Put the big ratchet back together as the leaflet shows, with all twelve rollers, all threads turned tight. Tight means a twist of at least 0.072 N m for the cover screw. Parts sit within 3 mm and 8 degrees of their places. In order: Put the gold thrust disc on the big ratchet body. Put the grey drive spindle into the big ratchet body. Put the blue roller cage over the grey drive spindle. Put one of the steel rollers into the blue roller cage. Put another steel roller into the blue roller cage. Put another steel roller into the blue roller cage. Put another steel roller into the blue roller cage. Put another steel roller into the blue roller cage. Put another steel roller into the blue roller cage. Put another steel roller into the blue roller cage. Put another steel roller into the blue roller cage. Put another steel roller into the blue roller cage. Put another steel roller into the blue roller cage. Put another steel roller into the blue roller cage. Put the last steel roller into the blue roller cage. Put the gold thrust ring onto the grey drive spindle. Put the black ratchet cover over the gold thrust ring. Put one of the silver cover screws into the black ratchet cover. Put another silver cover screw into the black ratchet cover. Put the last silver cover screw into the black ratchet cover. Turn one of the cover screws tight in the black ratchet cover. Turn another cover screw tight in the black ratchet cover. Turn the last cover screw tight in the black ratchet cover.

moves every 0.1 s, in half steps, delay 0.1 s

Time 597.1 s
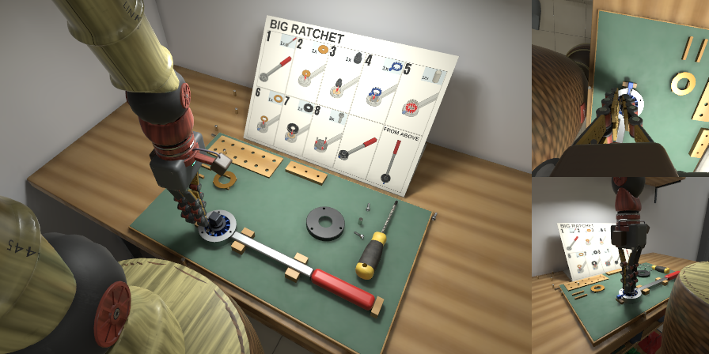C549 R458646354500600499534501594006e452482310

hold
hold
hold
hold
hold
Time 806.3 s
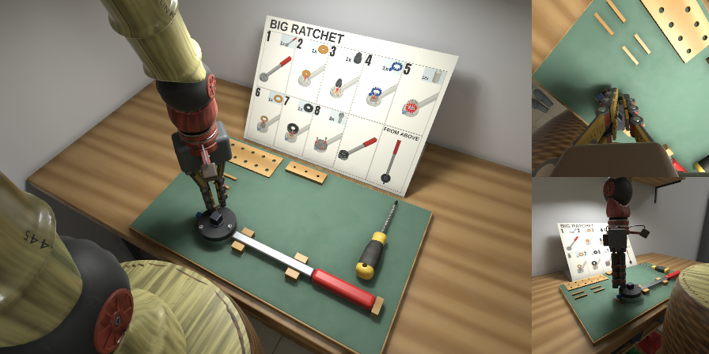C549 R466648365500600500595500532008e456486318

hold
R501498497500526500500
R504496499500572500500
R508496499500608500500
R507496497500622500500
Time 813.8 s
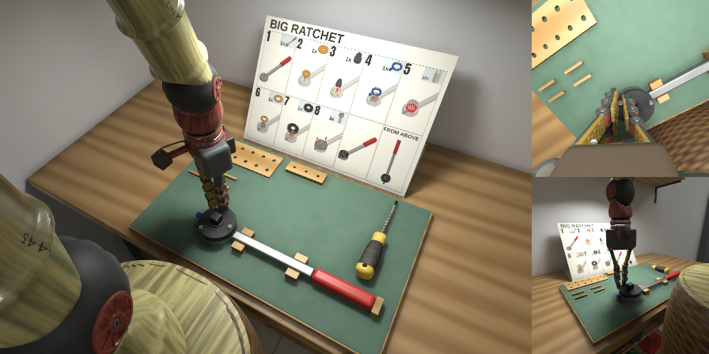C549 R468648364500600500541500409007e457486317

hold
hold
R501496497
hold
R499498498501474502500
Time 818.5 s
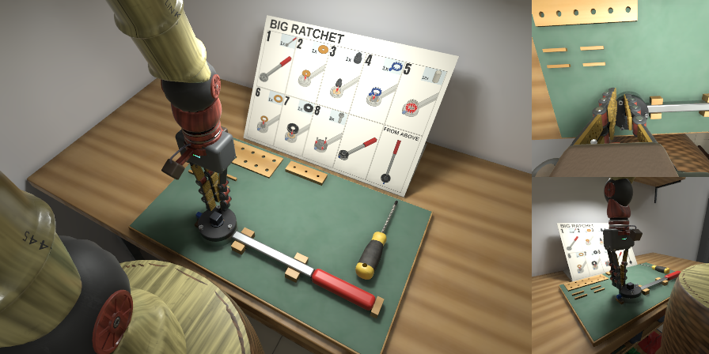C549 R467648365500600499590500457014e456486318

R494498496501386502486
R497498497501424502500
R499498498500468500500
hold
hold
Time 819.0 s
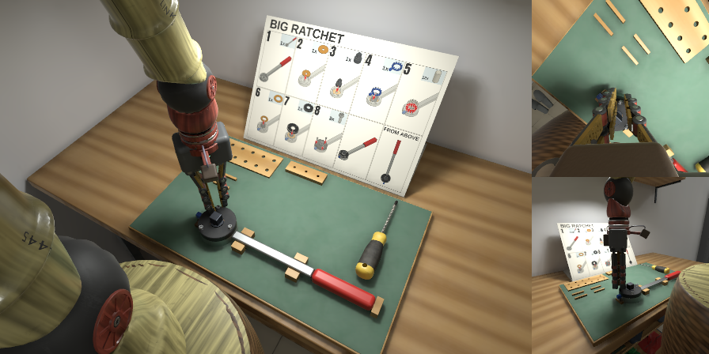C549 R466648365500600500595500532014e456486318

hold
hold
hold
hold
hold
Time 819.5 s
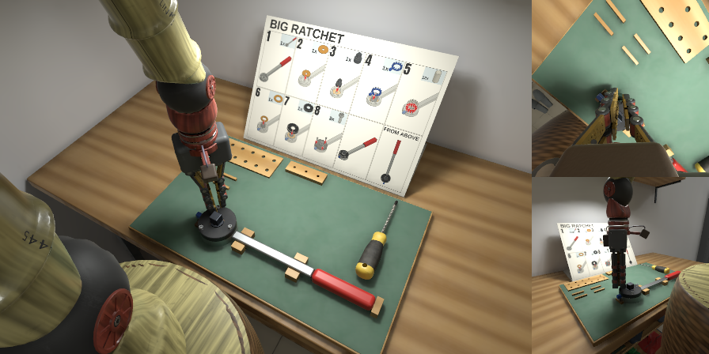C549 R466648365500600500595500532008e456486318

R501496497500508500500
R504496499500548500500
R506496500500590500500
R507496497500616500500
R507496497500622500500
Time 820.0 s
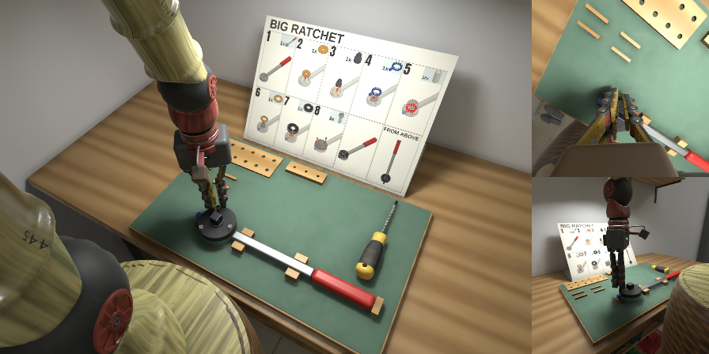C549 R467648365500600500600500502007e456486318

R509496494502624499500
R509496494501622497500
R506496493499622498500
R506496493499614498510
R504494494500576500506
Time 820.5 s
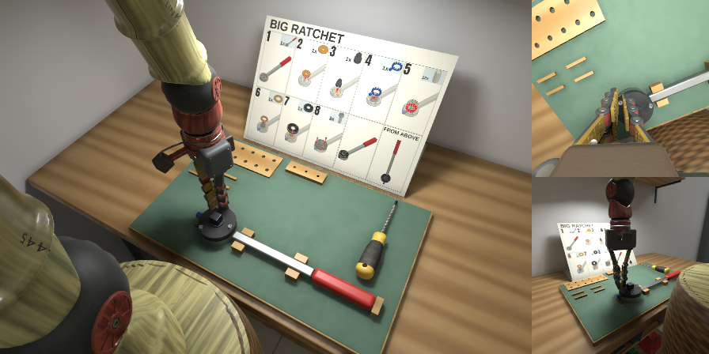C549 R468648364500600500551500414007e457486318

R503494497500532500500
hold
R501496497
hold
R499498496500492500500
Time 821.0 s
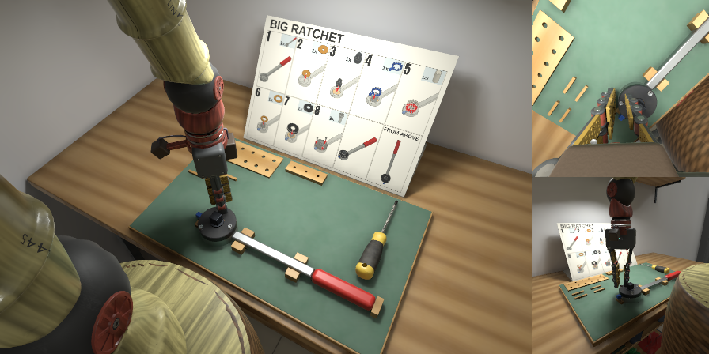C549 R469648364500600500519500402018e457486317

R498498501500452500500
R499498503500408500500
R497498503500384500500
R494498502501378502500
R494498500501378502500
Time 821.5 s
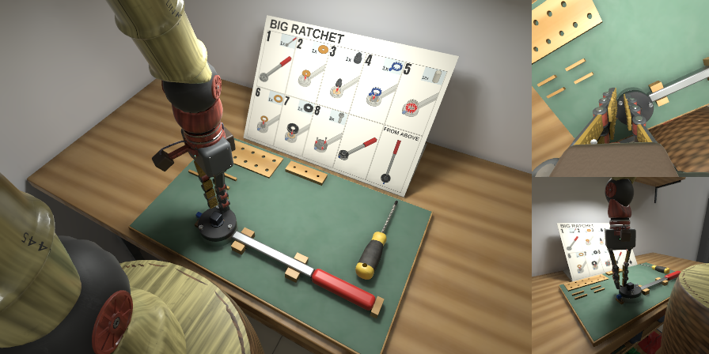C549 R468648364500600499565499424014e457486318

R495498498501378502500
R495498498500378500500
R493498498500384500493
R495498498501424502493
R499498496501468502486
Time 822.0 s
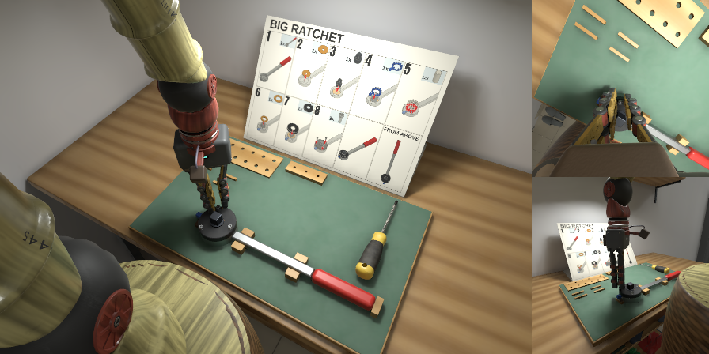C549 R466648365500600500598500518014e456486318

hold
hold
hold
hold
hold
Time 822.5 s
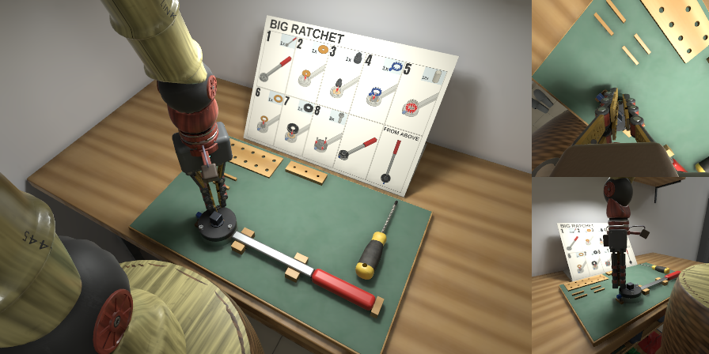C549 R466648365500600500595500532008e456486318

hold
hold
R501496497500508500500
R504496499500546500500
R506496498499590498500
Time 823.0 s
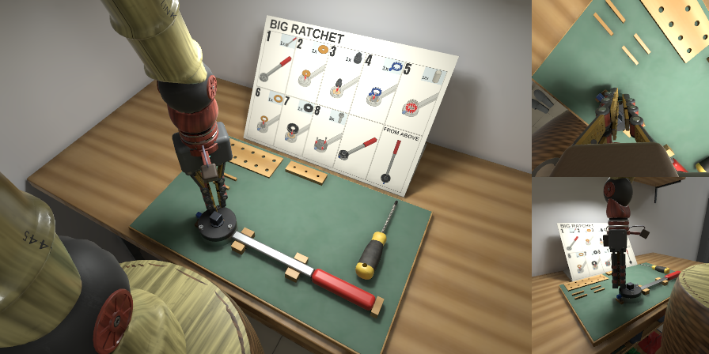C549 R466648365500600500595500530008e456486318

R507496497499616498500
R507496497501622497500
R509496494502624499500
R509496494502624499500
R506496493500624500500
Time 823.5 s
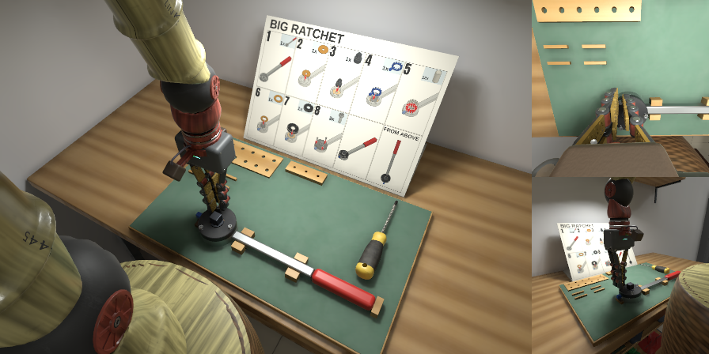C549 R468648364500600500582500442008e457486318

R506496493499614498510
R504496494500576500506
R503496497500532500500
hold
hold
